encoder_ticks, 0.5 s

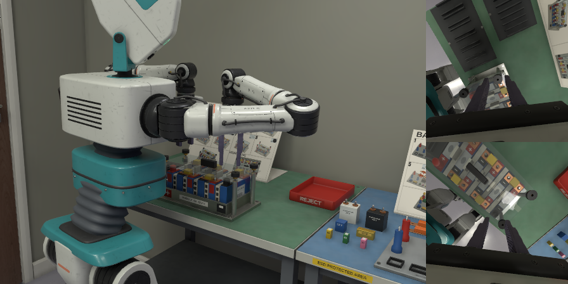R joints 93 50 -75 128 -78 101 -141, 334 -179 1005, -1 1 -100, 66 -75 -1, 42. L joints 99 32 -86 107 -80 97 157, 413 108 1002, -1 1 -100, 99 -14 -1, 42. Torso joints 359. Base. Camera -695 -1044 1399, 72 65 -24, 68 -73 3
3102,2614,1190,3506,1163,3203,440,42,3170,2414,1070,3262,1135,3147,3838,42,359,0,0,2048

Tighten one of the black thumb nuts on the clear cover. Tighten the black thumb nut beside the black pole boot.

3085,2658,1205,3513,1151,3215,249,42,3171,2411,1070,3265,1130,3140,3868,42,359,0,0,2048
